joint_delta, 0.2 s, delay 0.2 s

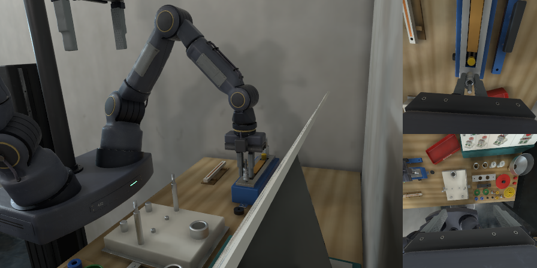R joints -36 5 -8 75 -18 108 23, 361 -182 478, 0 0 -100, 0 -100 0, 110. L joints -18 42 -22 95 -7 45 97, 499 193 97, 0 0 -100, 100 0 0, 19. Torso joints 551. Base. Camera 764 -595 445, -44 86 -26, 90 44 -7

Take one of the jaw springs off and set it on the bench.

L451418486487489604514496 B500500500
